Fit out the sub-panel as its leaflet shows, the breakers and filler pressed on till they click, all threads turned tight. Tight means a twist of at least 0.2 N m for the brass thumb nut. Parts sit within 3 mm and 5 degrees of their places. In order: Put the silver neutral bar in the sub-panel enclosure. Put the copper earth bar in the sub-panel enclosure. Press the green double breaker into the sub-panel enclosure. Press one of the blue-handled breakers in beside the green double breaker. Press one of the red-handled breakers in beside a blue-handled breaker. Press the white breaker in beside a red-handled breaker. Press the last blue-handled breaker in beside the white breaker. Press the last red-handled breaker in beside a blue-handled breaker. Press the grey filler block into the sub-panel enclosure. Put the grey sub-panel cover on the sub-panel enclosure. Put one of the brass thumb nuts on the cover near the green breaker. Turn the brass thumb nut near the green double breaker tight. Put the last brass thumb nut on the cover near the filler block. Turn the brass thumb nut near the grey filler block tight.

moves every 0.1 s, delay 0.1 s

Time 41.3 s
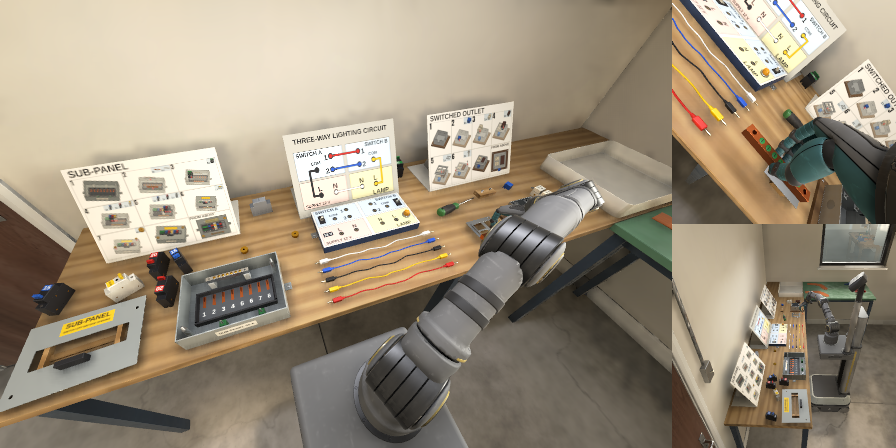C547 R621638372505599490461511592007t513531604i518551605m503550605e570575308

B500502500
B500508500
B500517500
B500527500
B500535501
B499543501
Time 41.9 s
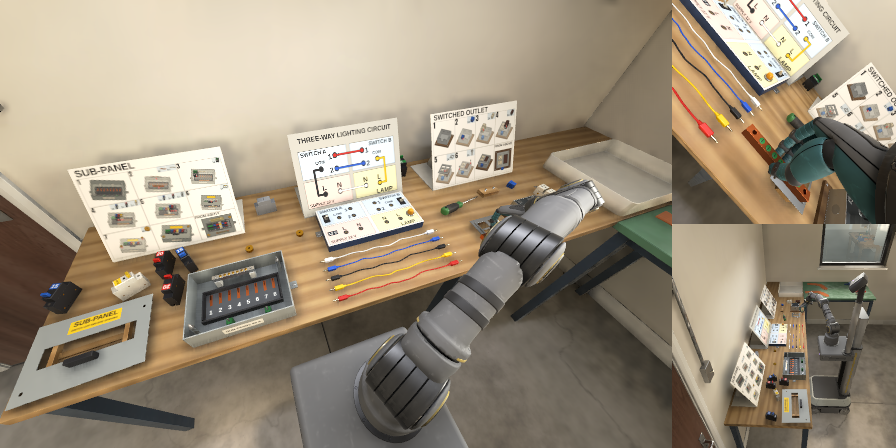C547 R621638372504599490461511592007t513531604i518551605m503550605e569575308

B499550500
R499499500 B499557500
B500562501
B500566501
B500569501
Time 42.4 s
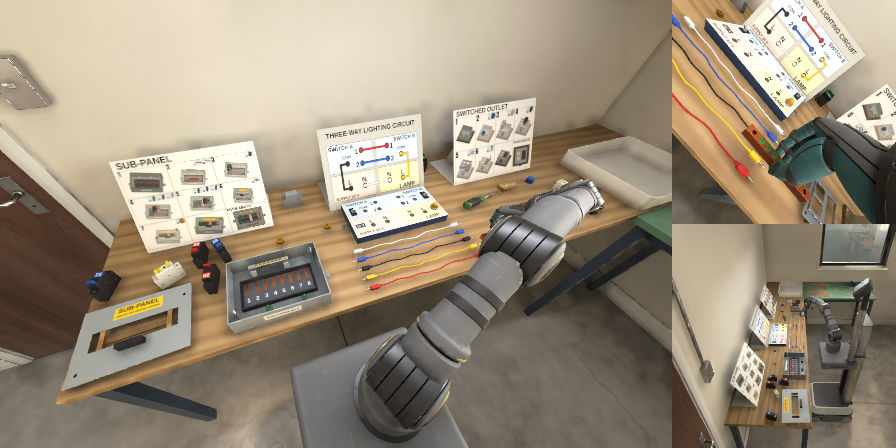C547 R621638372504599490461511592007t513531604i518551605m503550605e570576308

B499572501
B499573501
B499572500
B500569500
B500566501
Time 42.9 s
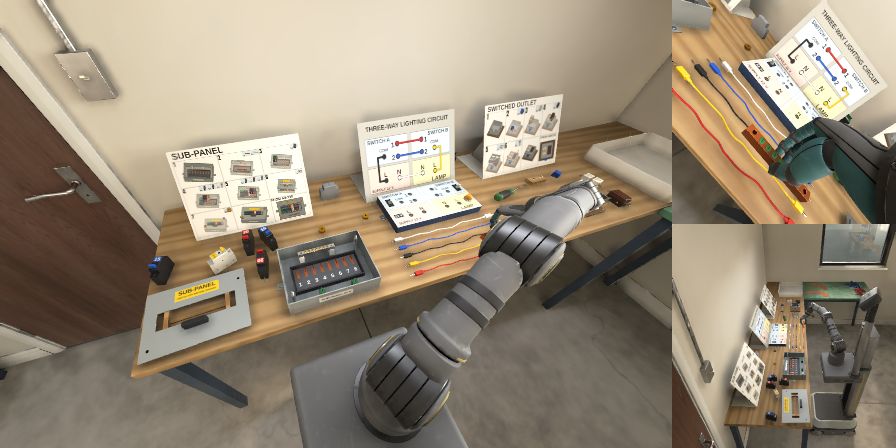C547 R622638372505599490461511592007t513531604i518551605m503550605e567576307

B499563501
B499558500
B500552500
B500544501
B500536501
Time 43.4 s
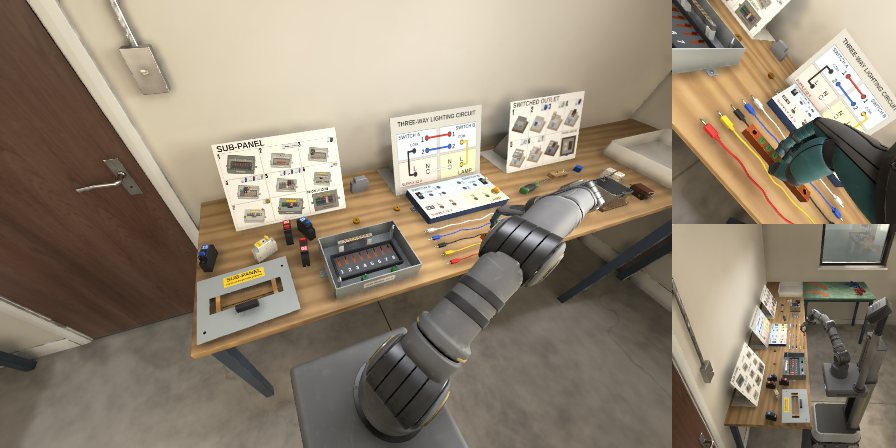C547 R622638372505599490461511592007t513531604i518551605m503550605e571576308

B499528500
B500519500
B500510500
hold
hold
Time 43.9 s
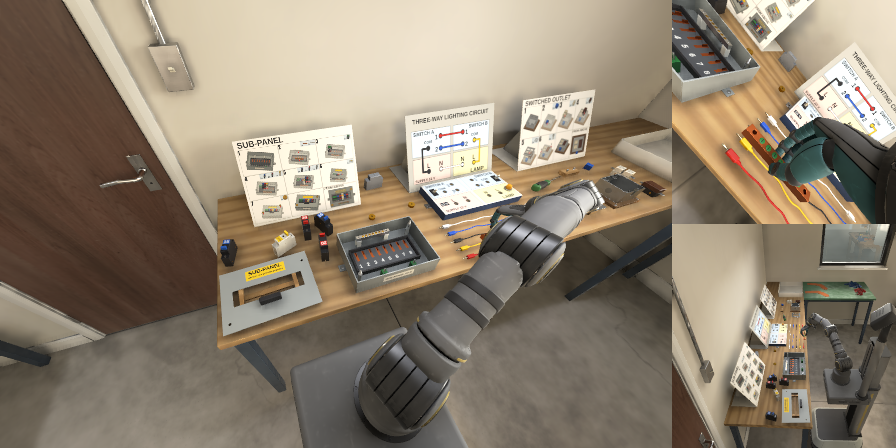C547 R622638372505599490461511592007t513531604i518551605m503550605e571575308

hold
hold
R497499500
R489499498
R477499496
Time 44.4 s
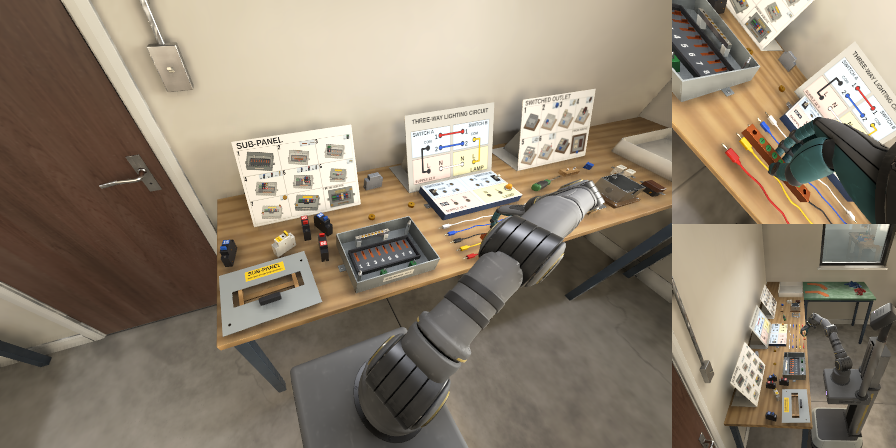C547 R621638372504599490461511592007t513531604i518551605m503550605e570575308

R460498492
R445498489
R435498486
R431499485
R430499485
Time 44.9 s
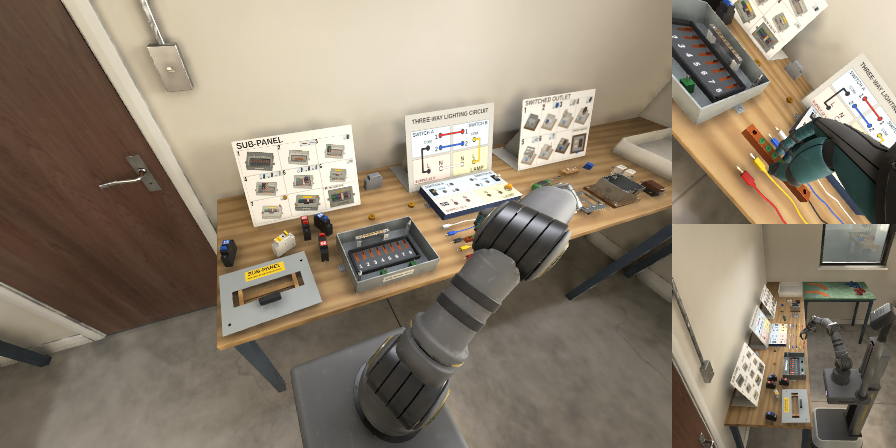C547 R609638369505599491461511592007t513531604i518551605m503550605e560563303

R430500485
R431500485
R430500485
R431499485
R431499486
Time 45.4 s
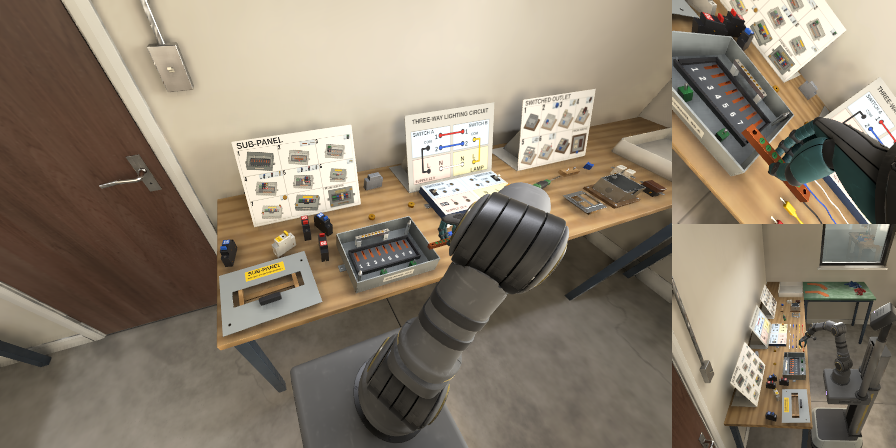C547 R578638362505599491461511592007t513531604i518551605m503550605e544551292

R435501486
R441505488
R455516490
R468528493
R483534497
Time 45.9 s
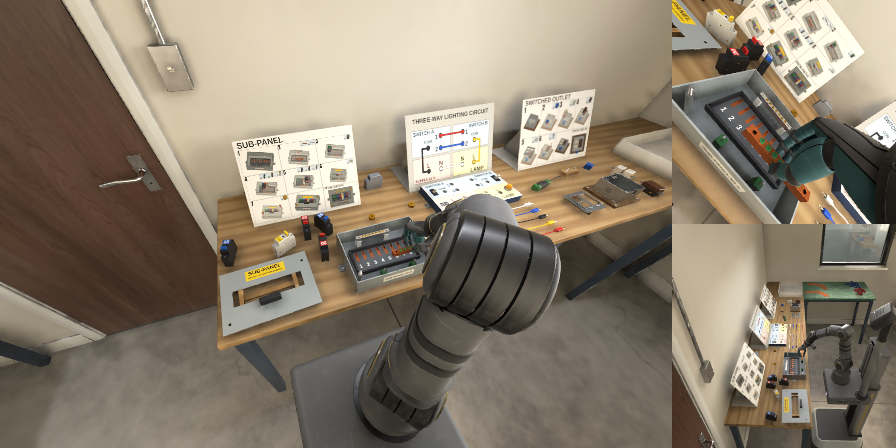C547 R552639357505599491461511592007t513531604i518551605m503550605e533546281

R492534499
R498523500
hold
hold
hold
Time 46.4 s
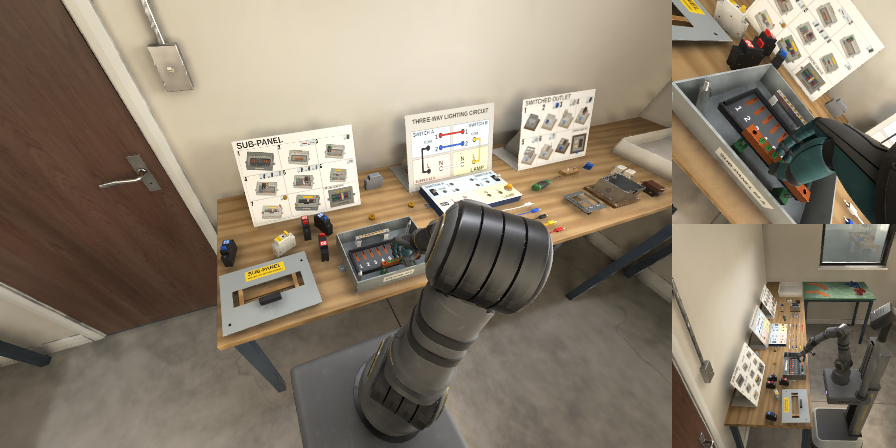C547 R548651356505599490461511592007t513531604i518551605m503550605e535547286

hold
hold
hold
R500500501
hold
hold
R500499501
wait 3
R501501500501501500500
R502502499502501500500
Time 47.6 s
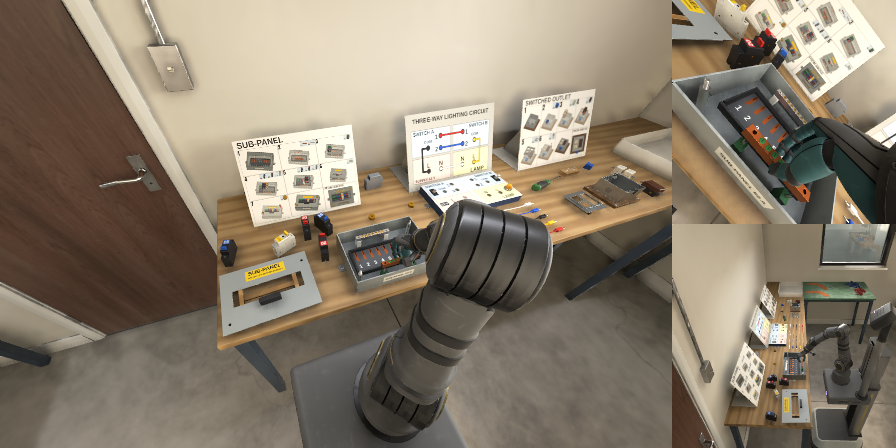C547 R548651356505599490461511592007t513531604i518551605m503550605e535548286

R502503498503501500500
R502504497504501500500
R502505498
R501506499
R500506500
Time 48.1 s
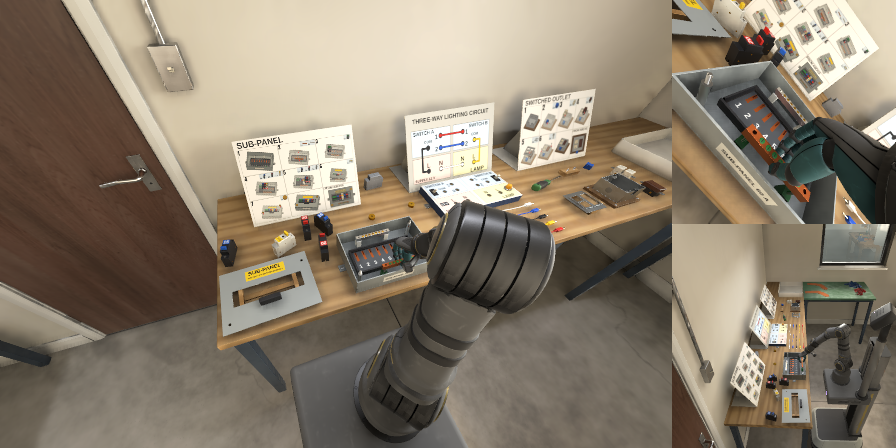C547 R549653355504600494463507592007t513531604i518551605m503550605e536548286

R500506500
R500506500499500499500
R500506501498500499500
R500506501497500499500
R499506501496500499500
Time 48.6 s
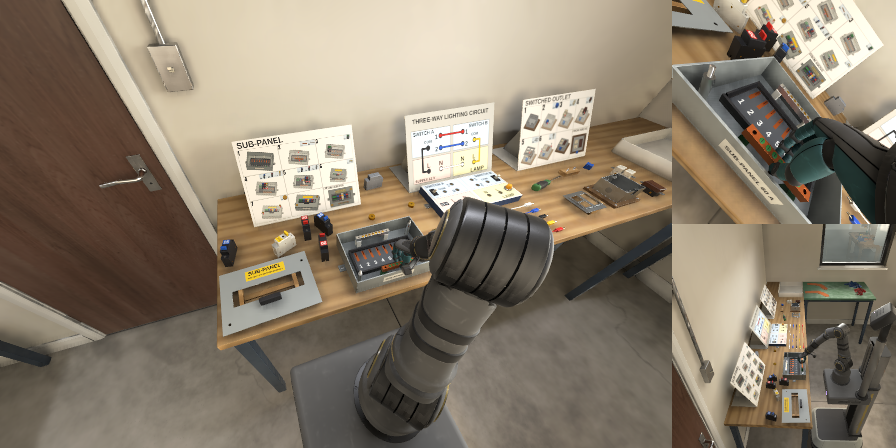C547 R549656355505600493463508592007t513531604i518551605m503550605e537548288

R500505501496500498500
R500504501496500498500
hold
R500501501
hold
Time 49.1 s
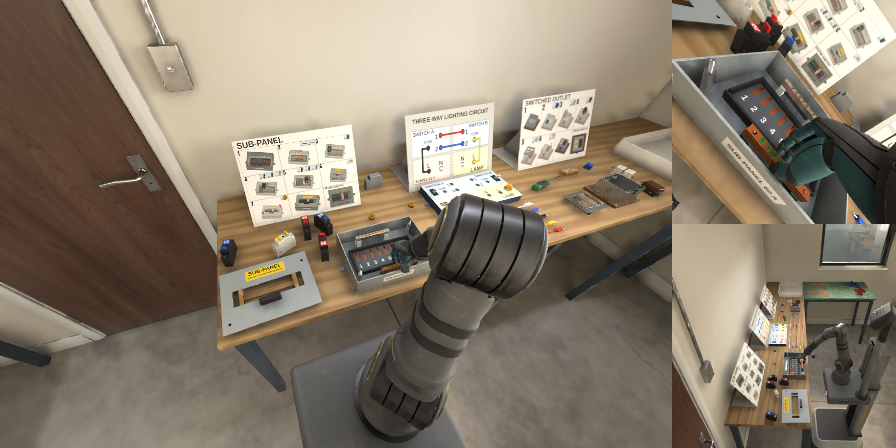C547 R549657355507599489463513592007t513531604i518551605m503550605e537549290

hold
R500501501t502514494i499492497m500494497
Rt501505498i500497499m500498499
Rt500499500i500501500m500501500
Rt500499500i500502500m500502500
Rt500499500i500502500m500502500
Rt500498500i500502500m500503500
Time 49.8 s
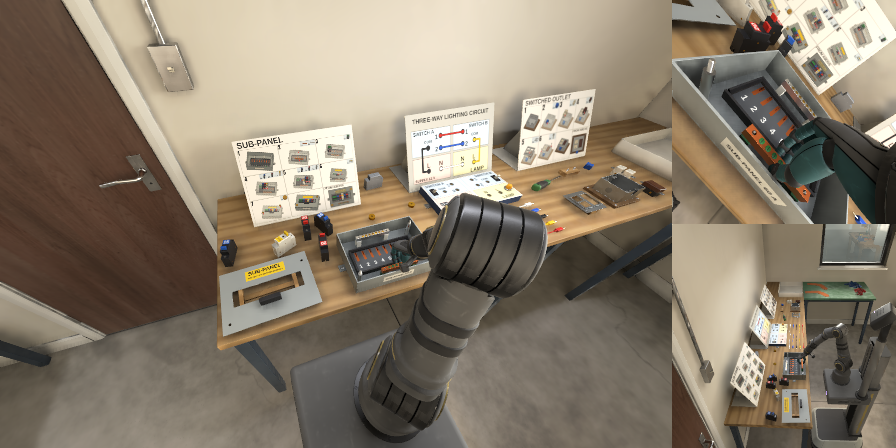C547 R549657355507599488463513592009t513530604i518552605m503551605e537549290

Rt500497500i500502500
Ri500501500
Rt500496500i500499500
hold
Rt500496500
Rt500495500
